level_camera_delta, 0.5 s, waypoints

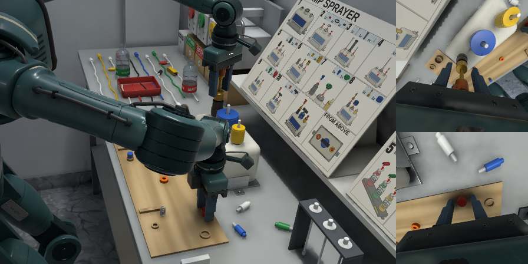R 64 672 794, 0 100 -1, 35 -1 -94, 40. L 92 491 1074, 0 100 1, -64 1 -77, 46. Base. Camera 689, 4 50 86, 100 -7 0

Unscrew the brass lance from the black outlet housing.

R499467499500511500500 L501500500500570501499
